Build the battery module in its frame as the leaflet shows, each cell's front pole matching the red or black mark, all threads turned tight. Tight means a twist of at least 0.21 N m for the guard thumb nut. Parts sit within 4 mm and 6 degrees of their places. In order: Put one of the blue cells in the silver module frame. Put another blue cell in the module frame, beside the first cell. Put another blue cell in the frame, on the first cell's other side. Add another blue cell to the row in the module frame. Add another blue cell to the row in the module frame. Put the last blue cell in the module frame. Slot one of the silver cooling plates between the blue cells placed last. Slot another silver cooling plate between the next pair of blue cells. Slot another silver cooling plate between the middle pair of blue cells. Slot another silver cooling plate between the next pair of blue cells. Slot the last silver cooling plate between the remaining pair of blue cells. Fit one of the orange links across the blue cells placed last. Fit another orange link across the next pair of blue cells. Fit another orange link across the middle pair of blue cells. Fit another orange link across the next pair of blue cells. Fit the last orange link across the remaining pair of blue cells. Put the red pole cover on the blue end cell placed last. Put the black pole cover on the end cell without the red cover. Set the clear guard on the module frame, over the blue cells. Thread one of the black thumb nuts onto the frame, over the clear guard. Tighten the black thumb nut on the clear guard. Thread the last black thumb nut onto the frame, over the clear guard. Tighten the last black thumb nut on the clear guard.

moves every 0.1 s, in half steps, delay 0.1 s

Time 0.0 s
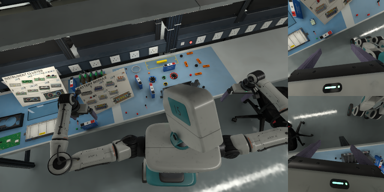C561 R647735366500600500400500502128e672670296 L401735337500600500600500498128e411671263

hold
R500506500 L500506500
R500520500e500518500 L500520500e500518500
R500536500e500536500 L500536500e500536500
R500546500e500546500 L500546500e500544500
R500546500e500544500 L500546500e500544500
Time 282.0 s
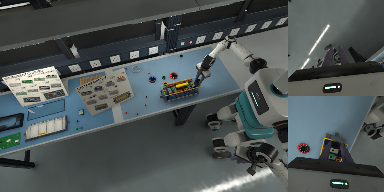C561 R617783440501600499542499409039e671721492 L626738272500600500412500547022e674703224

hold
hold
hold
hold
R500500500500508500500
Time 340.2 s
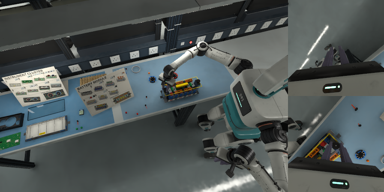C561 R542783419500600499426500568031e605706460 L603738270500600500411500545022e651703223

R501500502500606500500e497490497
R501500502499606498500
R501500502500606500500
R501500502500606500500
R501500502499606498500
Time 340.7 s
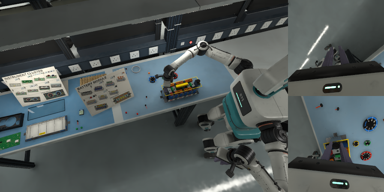C561 R542783419499600500517501599031e605705460 L603738270500600500411500545022e651703223

R501498502500606500500
R501498502500606500500e499492498
R501498502500606500500
R501498502500606500500
R501498502500606500500
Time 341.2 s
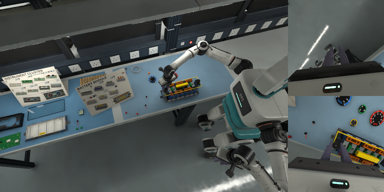C561 R542783419499600500592500539031e604704459 L603738270500600500411500545022e651703223

R501498502500606500500e499490496
R501498502500606500500
R501498502500598500500
R501498502500562500500
R501498502500522500500
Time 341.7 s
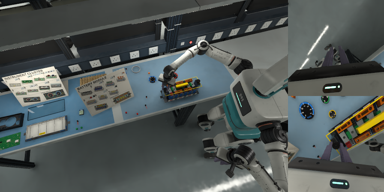C561 R542783419500600501586500449031e604702459 L603738270500600500411500545022e651703223

hold
hold
R501498502500500500510
R501498502500500500508
hold
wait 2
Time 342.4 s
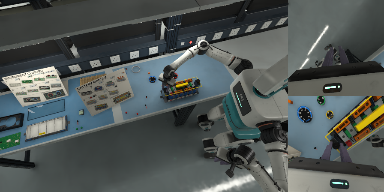C561 R542783419500600501584501445038e604702459 L603738271500600500411500545022e651703223

hold
R499500498500490500500
R499502498500476500500
R500502500500450500500
R500502500500420500500
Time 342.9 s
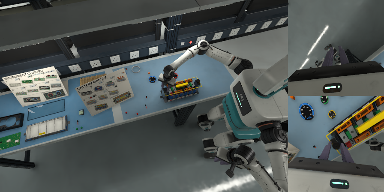C561 R542783419500600501590500457039e604702459 L603738271500600500411500545022e651703223

R500500500500402500500
R500500500500396500500e500498500
R498500501500394500500
R497500499500394500500
R500500500500394500500
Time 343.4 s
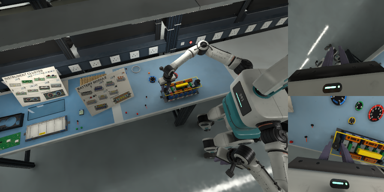C561 R542783419500600500588500547039e604703459 L603738270500600500411500545022e651703223

R500500500500394500500
R500500500500394500500
R500500500500394500500
R500500500498394501500
R500500500498394501500
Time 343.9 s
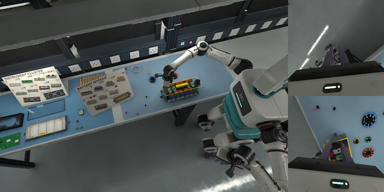C561 R542783419500600500508500600039e604705459 L603738271500600500411500545022e651703223

R500500500500394500500e499496498
R500500500500394500500
R499500498500394500500
R501500502500394500500
R500500500500394500500
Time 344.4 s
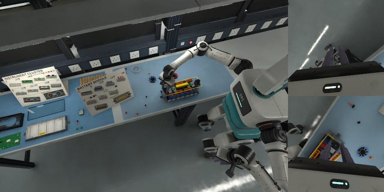C561 R542783419500600500420501560039e604706459 L603738271500600500411500545022e651703223

R502500499500394500500
R502500499500394500500
R500500500500396500500
R498500501500396500500
R500500500500394500500
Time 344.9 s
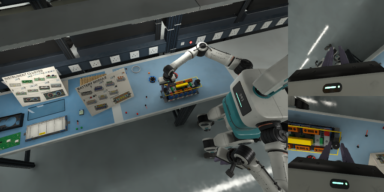C561 R542783419500600500406500466039e604707460 L603738271500600500411500545022e651703223

R500500500500394500500e499494498
R500500500500394500500
R500500500500394500500
R500500500500394500500
R500500500500418500500
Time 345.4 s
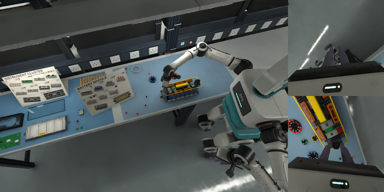C561 R542783419500600500478500403039e604708459 L603738270500600500411500545022e651703223

R500500500500460500500
hold
hold
R500500500500502500480
hold
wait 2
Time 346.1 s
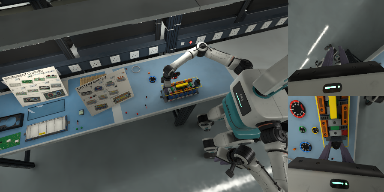C561 R542783419500600500505500400039e604708460 L603738271500600500411500545022e651703223

R501500502502500499500
hold
R501500502502508499500
R501500502502522499500
R501500502502548499500
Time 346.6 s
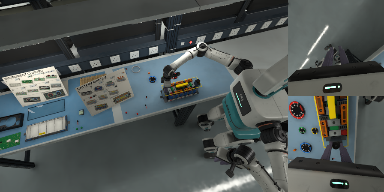C561 R542783419500600500500500400031e604708460 L603738270500600500411500545022e651703223

R501500502502580499500
R501500502502600499500
R501500502502606499500
R501500502502606499500e499494498
R501500502502606499500
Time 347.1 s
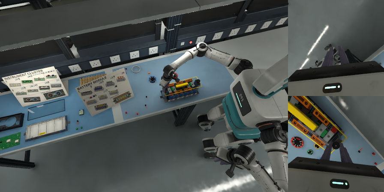C561 R542783419500600500427500431031e604708460 L603738270500600500411500545022e651703223

R501500502500606500500
R501500502500606500500
R501500502499606498500e499490498
R501500502499606498500
R501500502502606499500
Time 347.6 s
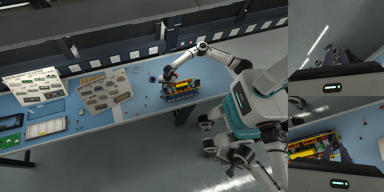C561 R542783419500600499403500524031e604707460 L603738270500600500411500545022e651703223

R501500502500606500500
R501500502499606498500
R501500502499606498500
R501500502500606500500
R501500502500606500500
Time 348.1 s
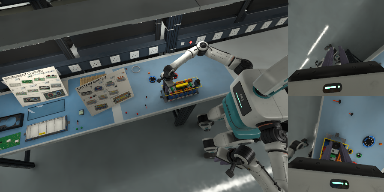C561 R542784419499600499467500595031e605706460 L603738270500600500411500545022e651703223

R501500502500606500500e499490498
R501500502500606500500
R501500502500606500500
R501498502500606500500
R501498502500606500500
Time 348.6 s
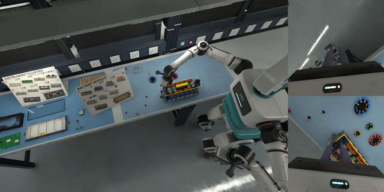C561 R542784419499600500562500579031e604704459 L603738270500600500411500545022e651703223

R501498502500606500500
R501498502500606500500
R501498502500606500500e499490496
R501498502500606500500
R501498502500606500500
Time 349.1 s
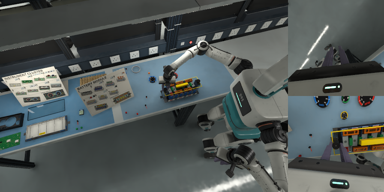C561 R542784419500600501600500491031e604703459 L603738270500600500411500545022e651703223

R501498502500582500500
R501498502500540500500
hold
hold
R501498502500498500510
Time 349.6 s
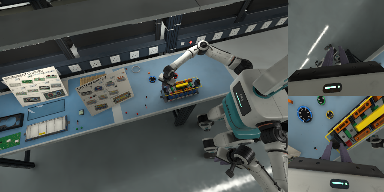C561 R542784419500600501584500446031e604703458 L603738270500600500411500545022e651703223

R501498502500498500508
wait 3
R499500498
R499500498500498500500
R499502498500484500500
R500502500500466500500
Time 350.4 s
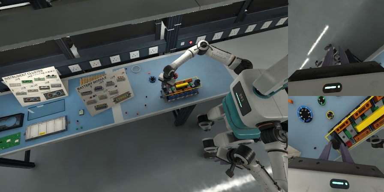C561 R542783419500600501585500447039e604702458 L603738271500600500411500545022e651703223

R500502500500436500500
R500500500500408500500
R500500500500396500500e501502502
R500500500500394500500
R500500500498394501500
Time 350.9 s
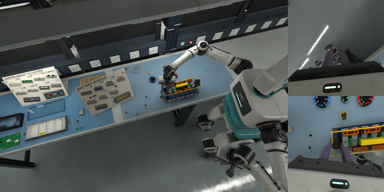C561 R542784419500600501600500510039e604704459 L603738271500600500411500545022e651703223

R500500500498394501500
R500500500500394500500
R499500498500394500500e499498498
R499500498500394500500
R500498500500394500500
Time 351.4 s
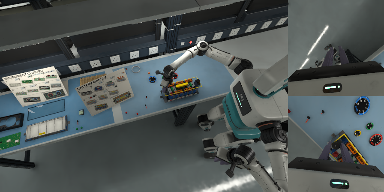C561 R542784419500600500546500589039e604705459 L603738271500600500411500545022e651703223

R501500502500396500500
R499500503500396500500
R500500500500394500500
R499500498500394500500
R500500500500394500500
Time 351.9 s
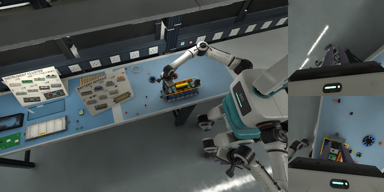C561 R542784419500600500450500587039e604706459 L603738271500600500411500545022e651703223

R500500500500394500500
R500500500500394500500e500500500
R500500500500394500500
R500500500500394500500
R501502502500394500500
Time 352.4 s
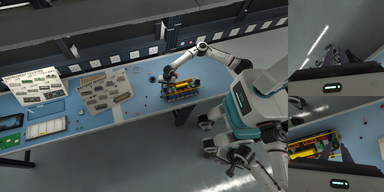C561 R542784419500600500400500505039e604707459 L603738271500600500411500545022e651703223

R500502500499394498500
R500500500499394498500
R500498500500394500500e499494498
R500500500500396500500
R499500498500396500500
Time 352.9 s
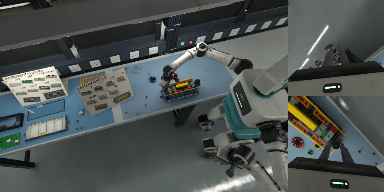C561 R542784419501600500442501418039e604708459 L603738271500600500411500545022e651703223

R500500500500402500500
R501500502500438500500
R500500500500478500500
hold
R500500500500500500480
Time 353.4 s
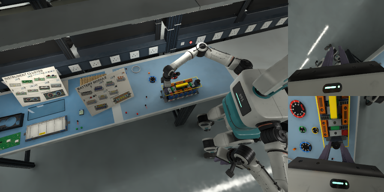C561 R542784419501600500505500400039e604708459 L603738271500600500411500545022e651703223

hold
hold
hold
hold
hold
R501500502500516500500
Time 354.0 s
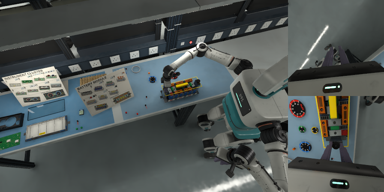C561 R542784419501600500506500400031e604708459 L603738270500600500411500545022e651703223

R501500502500536500500
R501500502502568499500
R501500502502596499500
R501500502500608500500
R501500502500610500500e500490500
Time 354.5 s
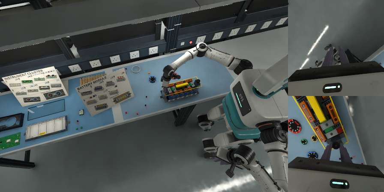C561 R542784419501600500459500409031e604708459 L603738271500600500411500545022e651703223

R501500502502610499500
R501500502500610500500
R501500502500610500500
R501500502500610500500
R501500502500610500500
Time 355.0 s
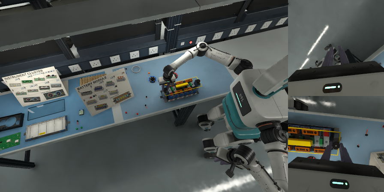C561 R542784419500600499401500489031e604707460 L603738270500600500411500545022e651703223

R501500502500610500500
R500500500499610498500
R500498500499604498500e499488496
R501498502500580500500
R501498502500552500500
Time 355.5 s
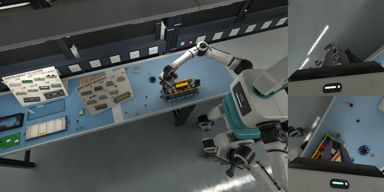C561 R542784419500600499438500579031e604706460 L603738271500600500411500545022e651703223

R501498502500538500500
R501498502500536500500
R500498500500536500500
R501498502500542500500
R499498503500566500500
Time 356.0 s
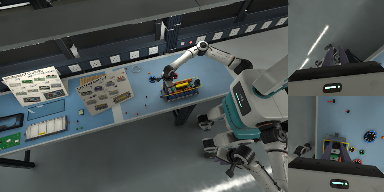C561 R542784419500600500475500597031e604705460 L603738270500600500411500545022e651703223

R499498503500594500500
R499498503500608500500
R499498503500610500500
R499498503500610500500
R499498503500604500500
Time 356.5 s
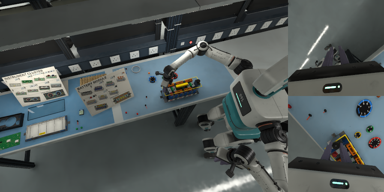C561 R542784419499600500556500583031e604705459 L603738270500600500411500545022e651703223

R499498503500572500500
R499498503500538500500e499492498
R500500500500494500500
hold
hold
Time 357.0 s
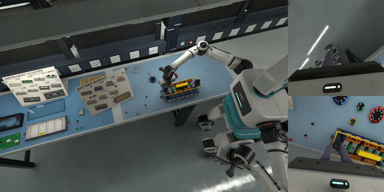C561 R542784419500600500589500545031e604704459 L603738270500600500411500545022e651703223

hold
hold
R500500500500514500500
R500500500500530500500
R500500500500542500500
R500500500500546500500
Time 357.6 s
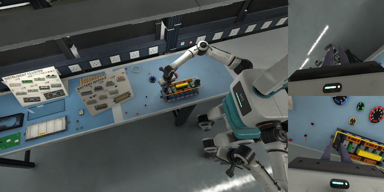C561 R542784419500600500592500539031e604704459 L603738271500600500411500545022e651703223

R500500500500536500500
R500500500500494500500
hold
hold
hold
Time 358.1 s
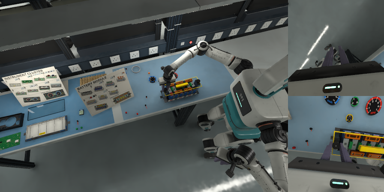C561 R542784419500600500597500524031e604704459 L603738271500600500411500545022e651703223

hold
R500500500500514500500
R500500500500530500500
R500500500500542500500
R500500500500542500500
R500500500500532500500
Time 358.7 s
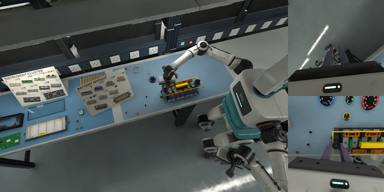C561 R542784419500600500600500507031e604704459 L603738271500600500411500545022e651703223

R500500500500522500500
R500500500500518500500
R500500500500518500500
R500500500500518500500
R500500500500520500500
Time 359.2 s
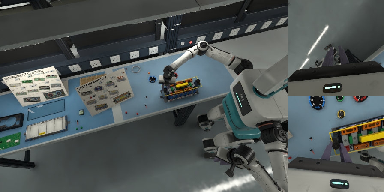C561 R542784419500600500599500486030e604704459 L603738271500600500411500545022e651703223

R500500500500530500500
R500500500500494500500
hold
hold
hold
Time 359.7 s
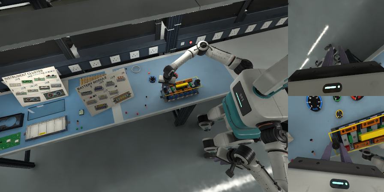C561 R542784419500600500598500481030e604704459 L603738271500600500411500545022e651703223

hold
R500500500500496500510
R500500500500496500509
hold
hold
hold
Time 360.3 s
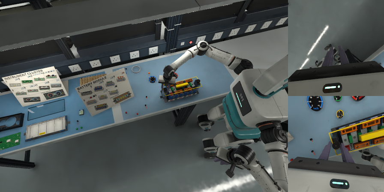C561 R542784419500600500599500483039e604704459 L603738271500600500411500545022e651703223

hold
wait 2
R500480500500500500503
R501456497500500500509
R502428489
R507412477500500500511
